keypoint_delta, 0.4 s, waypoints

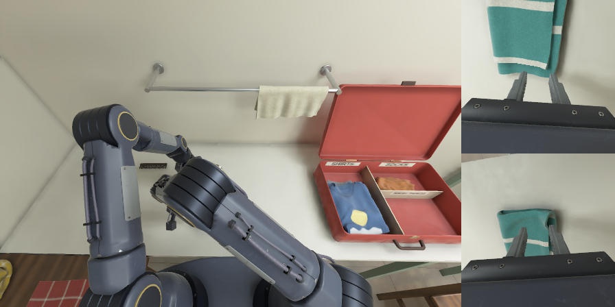R -136 736 296, 28 96 1, -96 28 -1, 37. L -141 736 471, 28 96 0, -96 28 0, 38. Base. Head 0 50. Camera 821, 0 77 64, 100 0 0

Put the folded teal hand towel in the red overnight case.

R648498503422531499404489500 L652500500405486499418529499 B500500500 E499500
